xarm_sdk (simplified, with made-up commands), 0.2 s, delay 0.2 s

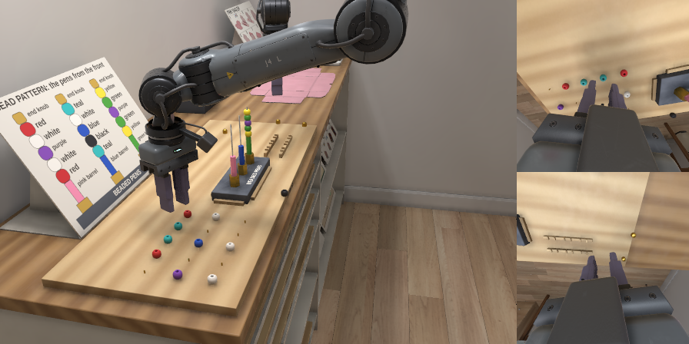R 300 -333 149, 0 0 -100, 22 -98 0, 26. L 400 202 81, 0 0 -100, -46 -89 0, 27. Base. Camera 65 935 502, 21 -88 -42, -98 -21 -4
right.set_servo_cartesian([300.4, -333.2, 149.4, 179.8, -0.1, 12.5])
right.set_gripper_position(233)
left.set_servo_cartesian([399.8, 201.8, 81.0, -179.9, -0.1, -27.6])
left.set_gripper_position(242)
base.move(0.0, 0.0, 0.0)

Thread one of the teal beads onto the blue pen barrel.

right.set_servo_cartesian([300.7, -333.3, 149.5, 179.8, -0.1, 12.5])
left.set_servo_cartesian([399.5, 201.9, 47.5, -179.8, -0.1, -27.6])
base.move(-0.1, 0.0, 0.0)
